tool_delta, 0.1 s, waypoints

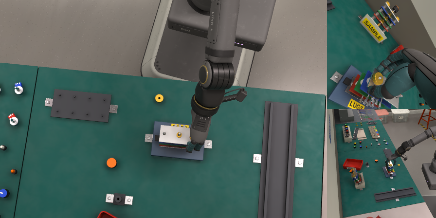R 67 1233 193, -12 99 1, -26 -2 -97, 34, tips 12 16 105, 18 63 105, 3 63 105. Base. Camera 1344, -1 98 21, 100 1 0

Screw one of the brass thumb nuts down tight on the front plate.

R499501499494500456501t500500500i500500500m500500500 B500500500
